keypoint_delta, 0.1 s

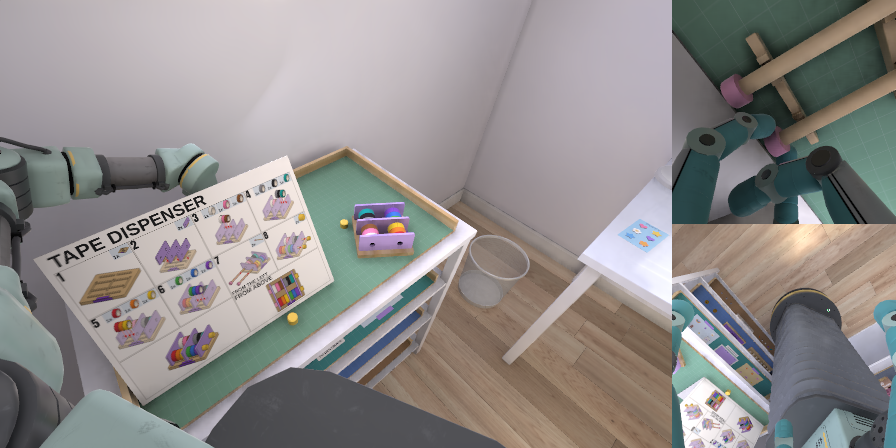R 422 149 82, 0 100 0, -47 0 -88, 142, tips 0 -82 147, 71 41 147, -71 41 147. L -270 595 493, 0 100 0, -62 0 78, 26, tips 0 -29 102, 16 -7 147, -16 -6 147. Base. Head 22 46. Camera 634, 0 72 70, 100 0 0

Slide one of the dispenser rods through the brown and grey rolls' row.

R500500500i500500500m500500500 L500456499509499491490499514t500500500i479502490m520502490 B500500500
